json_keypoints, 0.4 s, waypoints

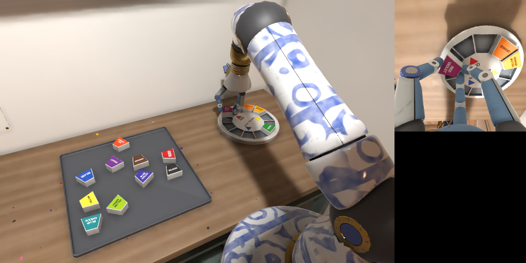R 623 -165 862, 1 1 -100, -58 -82 -2, 27, tips 0 -45 148, 9 4 148, -9 5 148. Base. Camera -7 309 1385, 69 -36 -63, -45 -89 3
{"arm": {"points": [621.5, -166.8, 982.2, 636.5, -146.1, 862.6, 609.3, -184.7, 861.9], "thumb": [0.0, -44.8, 147.9], "index": [9.3, 4.5, 148.3], "middle": [-8.5, 4.7, 148.2]}, "base": [0.0, 0.0, 0.000]}

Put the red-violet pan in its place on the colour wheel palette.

{"arm": {"points": [619.6, -169.0, 976.7, 630.3, -154.4, 856.9, 611.7, -180.7, 856.4], "thumb": [0.0, -35.5, 146.6], "index": [4.6, -2.5, 145.1], "middle": [-3.7, -2.1, 144.8]}, "base": [0.0, 0.1, 0.000]}
